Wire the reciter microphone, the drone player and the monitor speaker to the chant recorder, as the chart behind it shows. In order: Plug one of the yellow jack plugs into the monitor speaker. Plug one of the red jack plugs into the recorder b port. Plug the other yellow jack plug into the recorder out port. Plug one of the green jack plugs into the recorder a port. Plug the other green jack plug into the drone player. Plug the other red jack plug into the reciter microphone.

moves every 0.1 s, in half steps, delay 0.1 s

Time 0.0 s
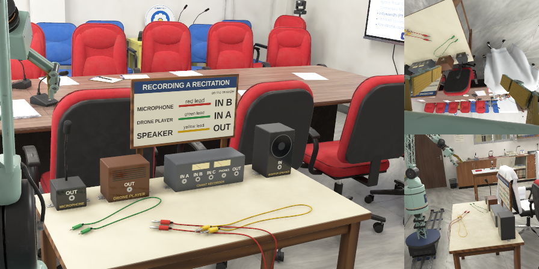C517 R383579577489578561401493490176e418433442

hold
B500499500
B500495500
B500490500
B500484500
B501478500
B501473500
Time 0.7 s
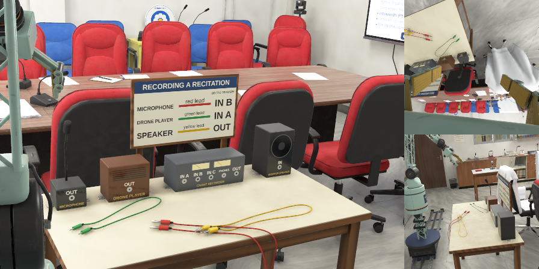C517 R389579579489578561401494491176e423433445

B500468500
B500464500
B501460500
B501455500
B501450500
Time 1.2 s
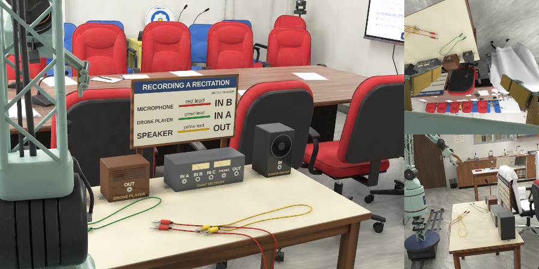C517 R406579588489579561401494491176e440433454

B501446500
B500443500
B500440500
B501437500
B502434500
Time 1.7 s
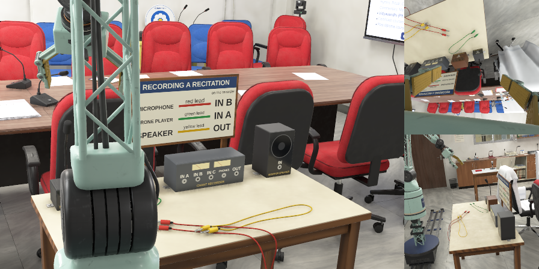C517 R430579600489578561401493490176e467433467

B501431500
B501430500
B501429500
B501427500
B501426500
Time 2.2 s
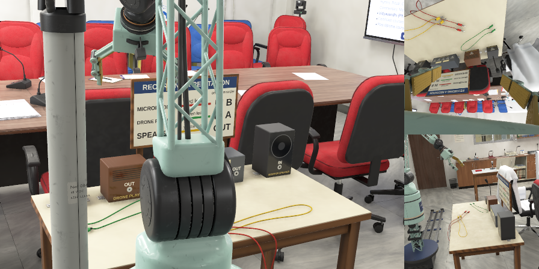C517 R465579618489579561401493490176e499433484

B501425500
B501425500
B502426500
B501427500
B501428500
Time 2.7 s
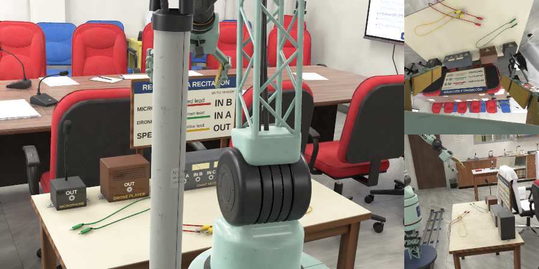C517 R499579636489579561401493490176e534433501

B501430500
B501432500
B501434500
B501436500
B501439500
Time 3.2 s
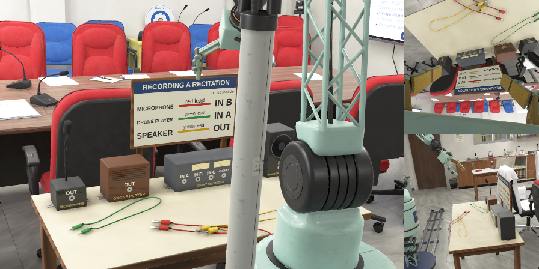C517 R527579650489578561401493490176e565433517

B501442500
B501446500
B501451500
B501454500
B500459500
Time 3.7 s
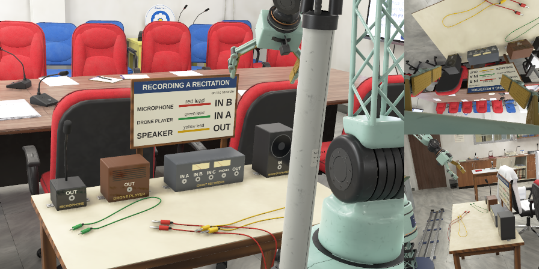C517 R552579663489579561401493490176e589433530

B500463500
B501468500
B501473500
B500478500
B500483500
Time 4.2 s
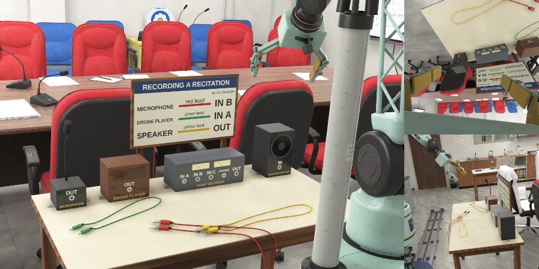C517 R568579671489579561401493490176e603433537

B500489500
B500495500
hold
hold
hold
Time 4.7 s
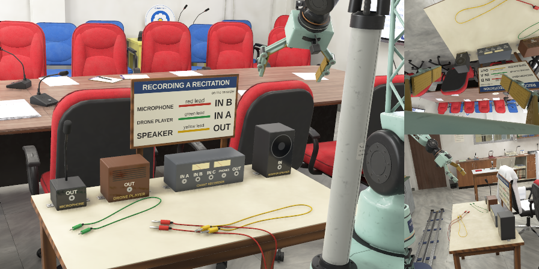C517 R571579673489579561401493490176e606433538

hold
hold
E500498
E500483
E500457
E502426
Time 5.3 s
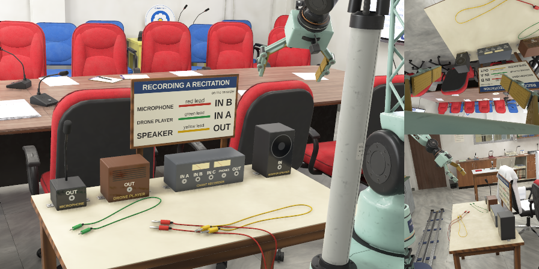C517 R571579673489579561401493490176e606433538

E546439
E595461
E637486
E654496
E639514
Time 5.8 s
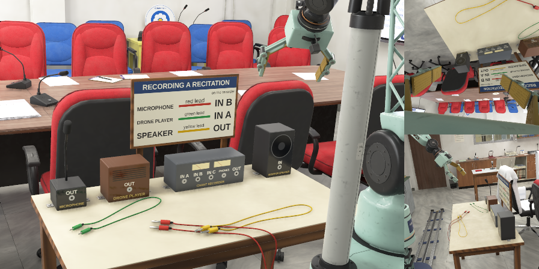C517 R571579673489579561401493490176e606433538

E591549
E546571
E516570
E505546
hold
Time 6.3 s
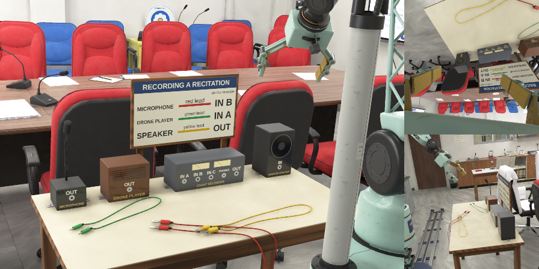C517 R571579673489579561401493490176e606433538

hold
hold
hold
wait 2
R500502500
R500508500e500508500
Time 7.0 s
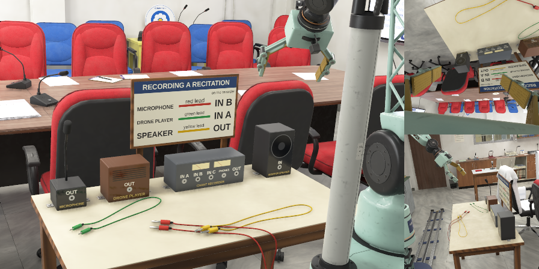C517 R571579673489579561401493490176e606433538

R500520500e500522500
R500536500e500536500
R500548500e499544504
R500554500e497546508
R500552500e498544506
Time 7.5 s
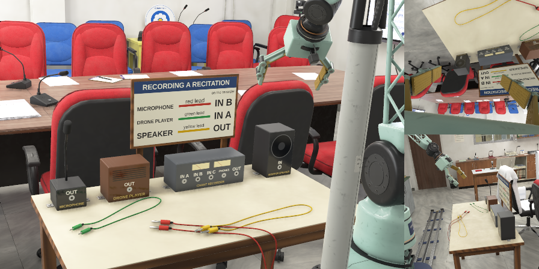C517 R571589673489579561401493490176e605441540

R500546500e499544502
R500542500e501544498
R500540500e501544496
R500544500e500544500
R500544500e500544500
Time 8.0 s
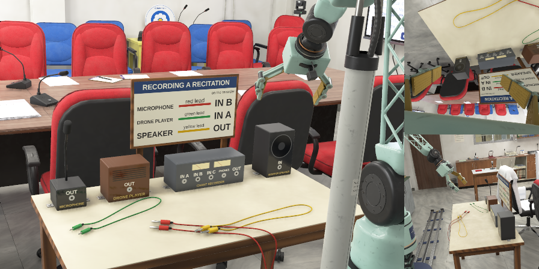C517 R571602673489579561401493490176e605453540

R500544500e500544500
R501542498e501544498
R501544498e500544500
R500540500e501542496
R500528500e503540491
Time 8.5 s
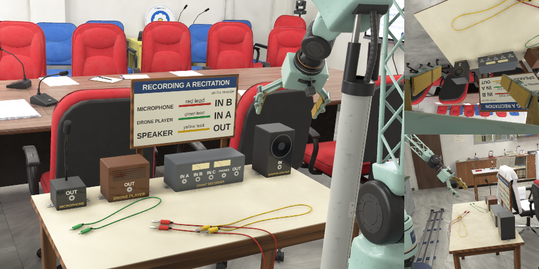C517 R571612673489578561401493490176e605464539

Re503524491
hold
hold
hold
hold
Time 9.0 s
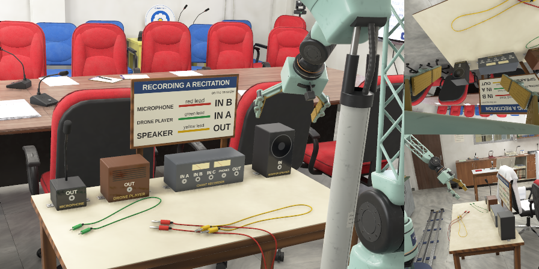C517 R571613673489578561401493490176e606467538

R493508495496502499460
R484516490492506499460
R471528481485512499460
R462540470480518497460
R449550463475522498460
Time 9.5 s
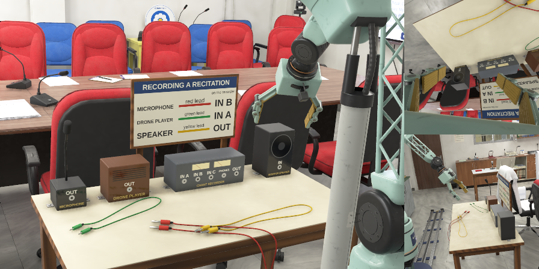C517 R565619668496585553400494501136e603467542

R442558459473524499460
R441558456470524502460
R442560454467522503460
R442558454468522506460
R441558456468524508460
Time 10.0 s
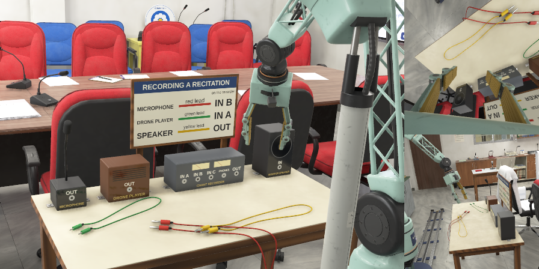C517 R551632658504594533403496522082e591471556

R441558456470524508460
R440558458469524510461
R441558456468524512500
R442556459469526515500
R443556457471526515500
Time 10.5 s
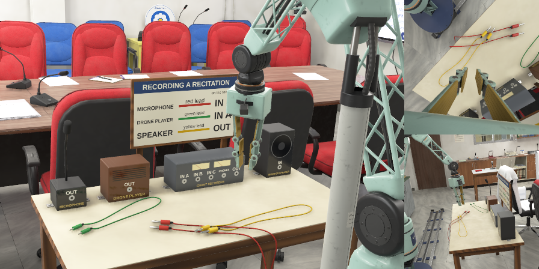C517 R535648646501600505412498547028e579478571

R440554458471526517500
R440556458473526518500
R442556459474526521500
R443556457473526522500
R444554459475526523500
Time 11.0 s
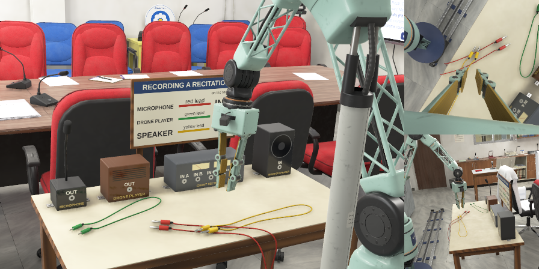C517 R521661636488598487424500565028e570485585

R447554463478524522500
R454552467482522521500
R469546481488516517500
R481536487492510512500
R491522495
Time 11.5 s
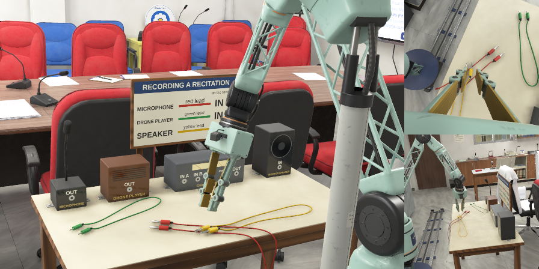C517 R510674628473593476436501576028e565493597

R498512499
hold
hold
hold
R505512504499498502491
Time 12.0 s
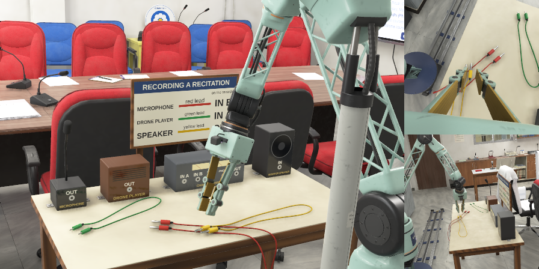C517 R510675628471593476436500577028e564494598

R509526510
R512540513500496500500
R513544511500494500500
R508542507
R503532503
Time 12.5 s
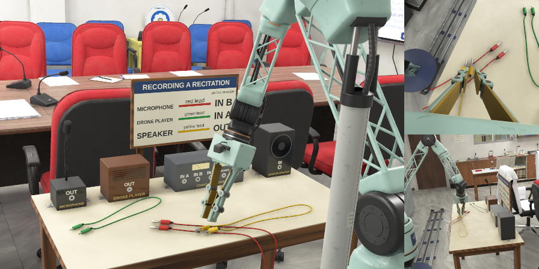C517 R513685631472592474433500574019e562500607

R497520497
R495514496
R492510493
R493506491
R494502494
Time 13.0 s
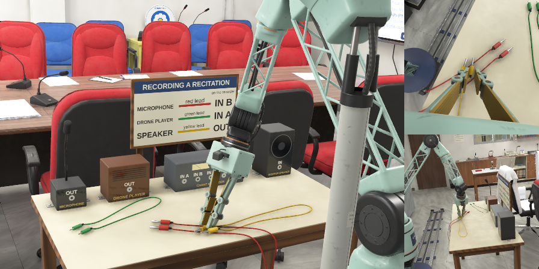C517 R511688629472593475433500574019e560502608

R495502496
hold
hold
hold
R501502498500500500481
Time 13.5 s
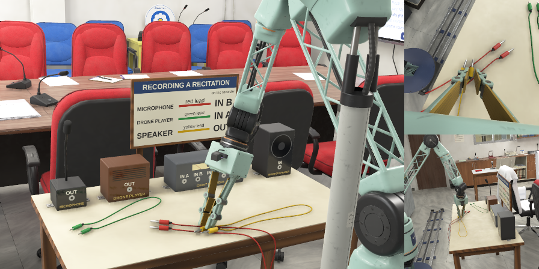C517 R511688629472593475433500574019e559502608

hold
hold
hold
hold
hold
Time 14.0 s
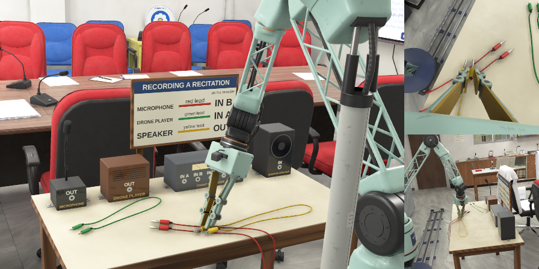C517 R511688629472593475433500574014e559502608

R500490500
R503478503498502499500
R510464514500506500500
R521458526500512500500
R538464543500522500500
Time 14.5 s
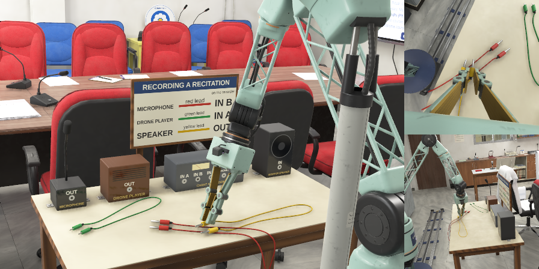C517 R513681631471593476436500577014e564498604

R549480559498532499500
R558492571497538501500
R561496574500538500500
R563496575503538499500
R561496574503540497500
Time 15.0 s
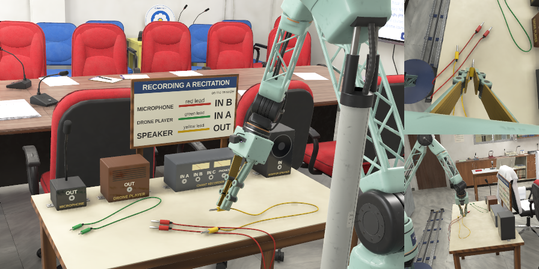C517 R529678650463592486467501594014e578496609

R561498574503540497500
R561498574503540497500
R563498575503540497500
R563498575503540497500
R561498574503540499500
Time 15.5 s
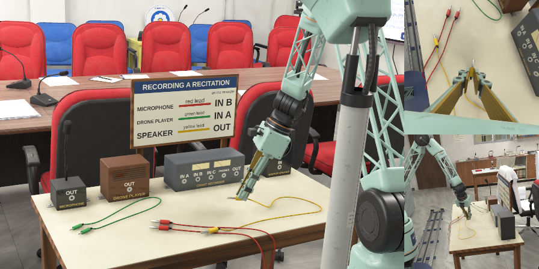C517 R544678668461592499499501600014e590497613

R561498574501540498500
R561496574501540496500
R561496574503540497500
R561496574503542497500
R562496577503542497500
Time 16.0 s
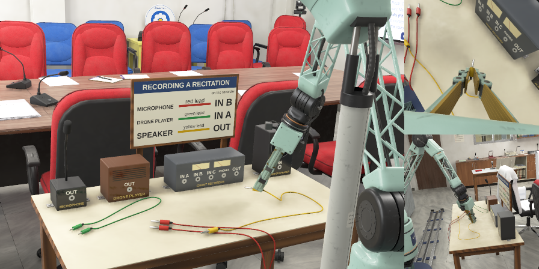C517 R560677687463592512534502594014e599498616

R562498577503540497500
R561498574503540497500
R561498574503540497500
R561496574503540497500
R562496577503542497500
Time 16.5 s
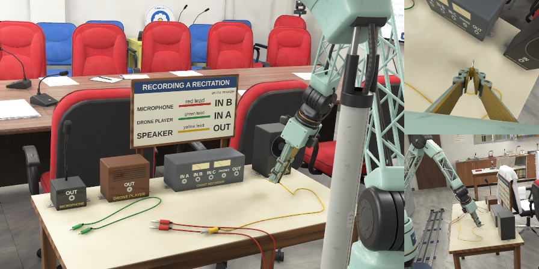C517 R579676708471593524567502574014e606500620

R561496574503542497500
R558496575503540497500
R555498574503538497500
R541506569503532497500
R524512564503524497500
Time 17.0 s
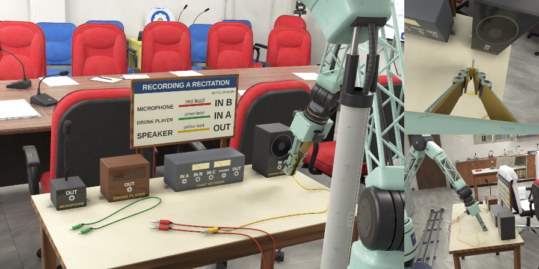C517 R592676724480593531586502551014e610505625

R506516551503514497500
R493518538
R488512521504502499500
R490508511
hold
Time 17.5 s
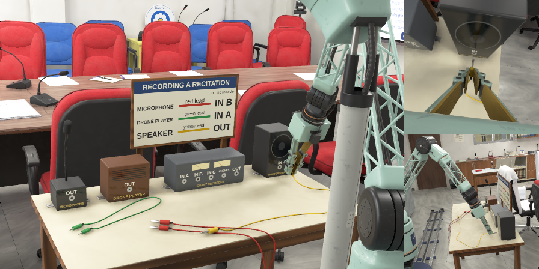C517 R592680733483592534589500545014e609509631

hold
hold
hold
R497500508
R495500513
